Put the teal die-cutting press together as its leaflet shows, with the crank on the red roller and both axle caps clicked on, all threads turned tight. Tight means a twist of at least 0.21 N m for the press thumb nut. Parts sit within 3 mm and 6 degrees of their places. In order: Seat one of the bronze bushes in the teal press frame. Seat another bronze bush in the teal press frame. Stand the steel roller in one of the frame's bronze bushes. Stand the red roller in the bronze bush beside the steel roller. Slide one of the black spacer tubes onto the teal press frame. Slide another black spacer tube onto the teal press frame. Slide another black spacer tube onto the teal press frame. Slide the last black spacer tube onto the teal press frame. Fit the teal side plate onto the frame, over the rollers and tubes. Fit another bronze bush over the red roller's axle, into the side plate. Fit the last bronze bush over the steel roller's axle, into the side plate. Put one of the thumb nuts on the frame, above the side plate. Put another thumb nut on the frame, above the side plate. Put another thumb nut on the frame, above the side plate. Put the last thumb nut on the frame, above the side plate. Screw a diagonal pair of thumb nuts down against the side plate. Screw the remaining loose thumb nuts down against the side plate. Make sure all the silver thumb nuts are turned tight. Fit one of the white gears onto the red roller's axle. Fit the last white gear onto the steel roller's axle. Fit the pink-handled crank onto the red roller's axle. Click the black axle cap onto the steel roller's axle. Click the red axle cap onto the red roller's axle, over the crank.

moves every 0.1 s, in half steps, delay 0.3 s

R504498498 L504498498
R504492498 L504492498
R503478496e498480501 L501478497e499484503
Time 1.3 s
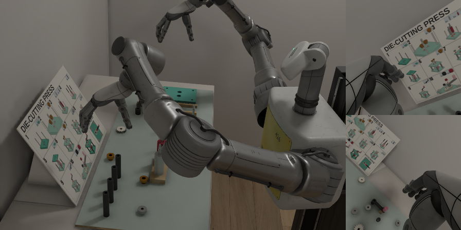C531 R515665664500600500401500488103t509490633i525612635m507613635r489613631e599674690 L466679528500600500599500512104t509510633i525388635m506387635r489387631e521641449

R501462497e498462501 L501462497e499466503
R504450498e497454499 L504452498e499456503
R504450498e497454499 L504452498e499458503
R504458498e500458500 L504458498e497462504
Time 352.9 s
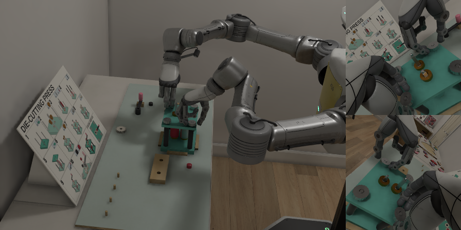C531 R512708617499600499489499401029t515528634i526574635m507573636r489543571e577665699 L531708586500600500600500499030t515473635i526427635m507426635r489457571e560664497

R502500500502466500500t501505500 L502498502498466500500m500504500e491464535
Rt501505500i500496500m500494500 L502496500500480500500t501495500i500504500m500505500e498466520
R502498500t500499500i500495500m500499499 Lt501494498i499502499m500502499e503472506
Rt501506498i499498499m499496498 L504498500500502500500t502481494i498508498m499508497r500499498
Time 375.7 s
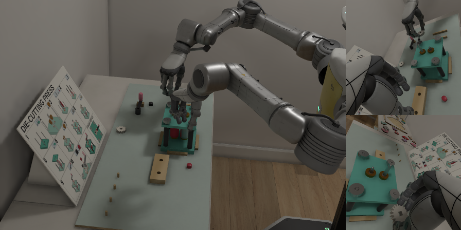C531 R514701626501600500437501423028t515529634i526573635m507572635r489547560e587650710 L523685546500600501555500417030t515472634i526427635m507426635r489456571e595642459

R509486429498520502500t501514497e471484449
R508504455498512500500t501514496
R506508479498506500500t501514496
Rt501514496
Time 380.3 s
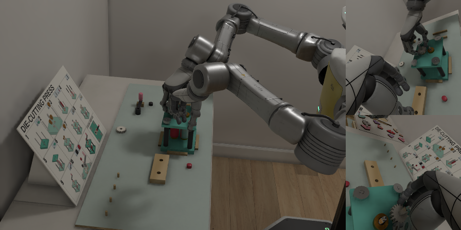C531 R517707602500600499421500439034t514525634i526576635m507576635r489547560e578653698 L523685545500600501555501417030t515472634i526427635m507426635r489456571e595642459

Rr500497507
R502496502r500499506
Rr500500504
R502494502r500500503
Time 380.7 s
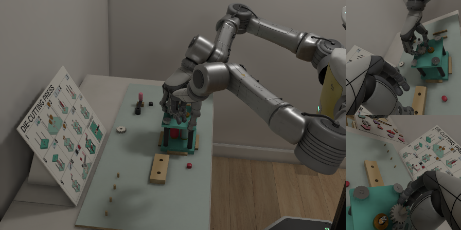C531 R517707602500600499421500439037t514524634i526577635m507577636r489544567e578653698 L523685545500600501555501417030t515472634i526427635m507426635r489456571e595642459

R500482502
R492462503500498500500
R471464509500494500500t499496500i500503500m500503500e497480486
R437484518502490500500i500504500m500504500e490496479
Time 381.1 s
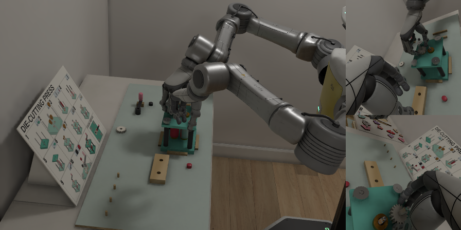C531 R516705602500600499421500439037t514524634i526577635m507577636r489544571e578652698 L523685545500600501555501417030t515472634i526427635m507426635r489456571e595642459

R416510522500486500500e481514470
R412532525500486502500t500498500m500502500
R418544524500486502500
R422550524500488502500
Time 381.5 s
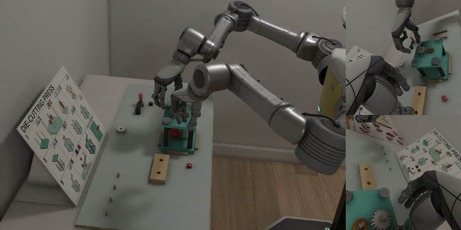C531 R504702605501600500426501433044t514521634i526581635m507581636r489544571e576650694 L523685545500600501555501417030t515472634i526427635m507426635r489456571e595642459

R424552521500488502500
R424554521500488504500
R422554522500488504500
R420554522502488504500
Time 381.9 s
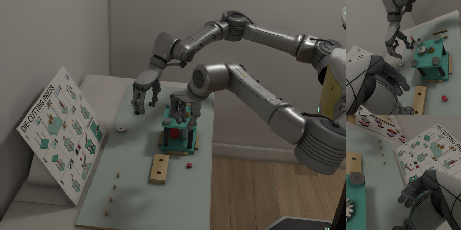C531 R487712610501600500433501426045t514520634i526581635m507582636r489544571e571659685 L523685545500600501555501417030t515472634i526427635m507426635r489456571e595642459

R431548519502490502500
R449536515500492502500
R471524511500494502500
R493512507
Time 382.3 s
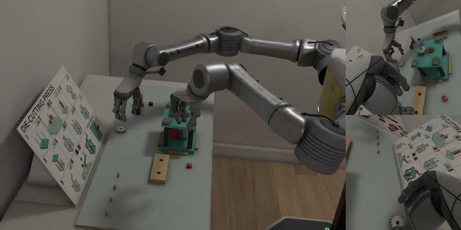C531 R470724614501600500440501420045t514520634i526581635m507582636r489544571e565670667 L523685545500600501555500417030t515472634i526427635m507426635r489456571e595642459

hold
hold
hold
hold
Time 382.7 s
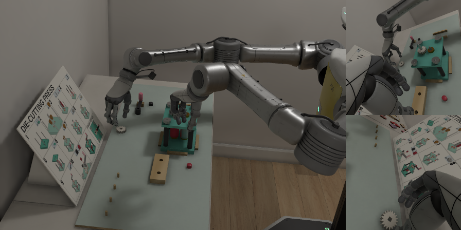C531 R465727615500600500442500418045t514520634i526581635m507582636r489544571e564671653 L523685545500600501555501417030t515472634i526427635m507426635r489456571e595642459

R512506497
R516516494500500502500
R514526499
R510530501
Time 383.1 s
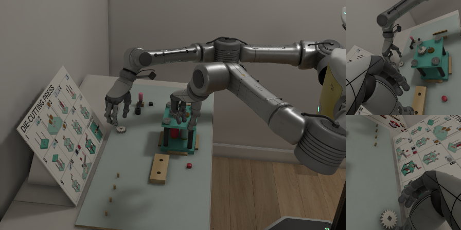C531 R466728615500600500442500419045t514520634i526581635m507582636r489544571e564672654 L523685545500600501555501417030t515472634i526427635m507426635r489456571e595642459

R508532499500500500500
R506528499t500502500i500498500m500498500
R506516501t501506500i500495500m500494500
R506504503t501509500i500492500m500491500
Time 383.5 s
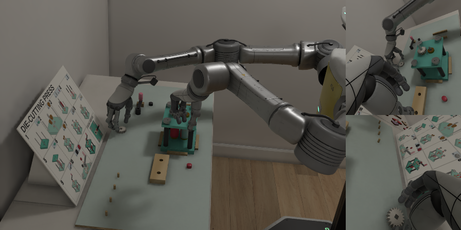C531 R467734614500600501442500419045t514520634i526581635m507582636r489544571e564676657 L523685546500600501555501417030t515472634i526427635m507426635r489456571e595642459

Rt502511500i500490500m500490500
Rt501505500i500495500m500494500
Rt500500499i500499500m500499500
Rt500506498i499498499m500497498r500500499
